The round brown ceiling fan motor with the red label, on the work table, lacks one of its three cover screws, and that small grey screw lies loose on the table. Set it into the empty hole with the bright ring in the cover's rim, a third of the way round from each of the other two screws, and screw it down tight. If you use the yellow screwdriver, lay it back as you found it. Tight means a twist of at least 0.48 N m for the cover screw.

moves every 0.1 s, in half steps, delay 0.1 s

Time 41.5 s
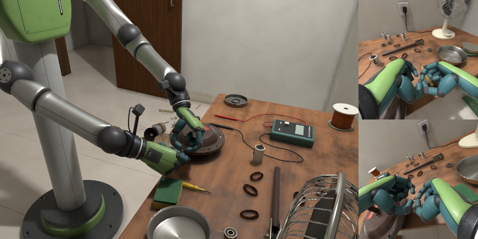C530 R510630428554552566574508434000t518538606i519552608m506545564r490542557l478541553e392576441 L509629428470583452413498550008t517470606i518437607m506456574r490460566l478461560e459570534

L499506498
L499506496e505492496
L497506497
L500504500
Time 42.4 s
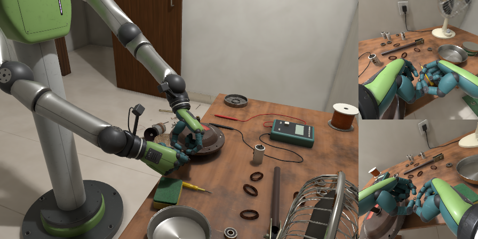C530 R510630428554552566574508434000t517538606i519552608m506545564r490542557l478541553e392576441 L509630427471583452413498550007t517469606i518438608m506456574r490460566l478461560e459569533

Lt500498500i500501500m501500500r500499500l501500500
Lt501496498i501505498m500500499r500500499l501500499
Lt500498499i500502499m500500497r500499498l500499498
Lt500499500i500502500r500500497l500500498
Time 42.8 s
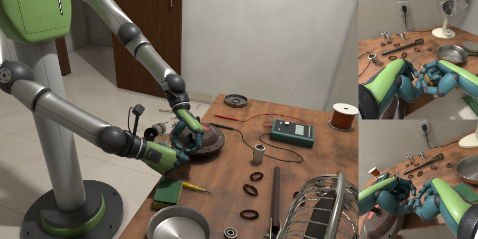C530 R510630428554552566574508434000t518538606i519552608m506545564r490542557l478541553e392576441 L509630427471583452413498550000t518464605i519442606m506457573r490460565l479461559e459569533

Lt500499500i500501500l500500498
Lt500503502i500497502m500500502r500500502l500500502
Lt500503503r500500502l500500502
Lt500503503r500500502
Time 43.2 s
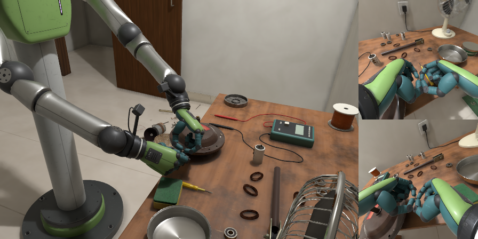C530 R510630428554552566574508434000t518538606i519552608m506545564r490542557l478541553e392576441 L509630427471583452413498550001t518465605i519442607m506457571r490460564l479461558e459569533

R500500500498498499500 Lt500502502m500500502r500500502l500500501
R502498499496496495500 Lr500500501
R502498499495492491500
R502500499495490489500 L498502499e507494502
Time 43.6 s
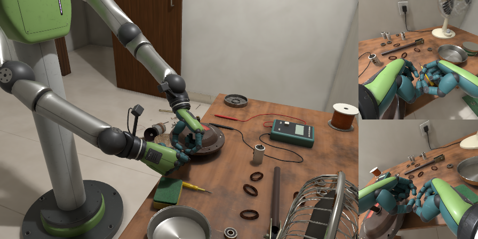C530 R510630427554552567576504435000t518538606i519552608m506545564r490542557l478541553e392576442 L509630427471583452413498550003t518466607i519440608m506457574r490460566l478461559e459569533

R502500501495492489500 Le509492502
R502500501495494491500
hold
R500500500500500500500 Lt500501500i499500500
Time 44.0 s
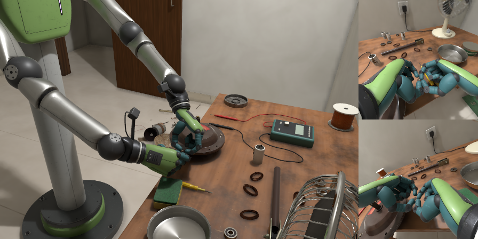C530 R510630427554550568579496439000t517538606i519552608m506545564r490542557l478541553e397573444 L509630427471583452413498550003t517466607i519440608m506457574r490460566l478461559e460568534

hold
hold
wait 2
L498500501t500498500i500503500
Lt500495500i500505500
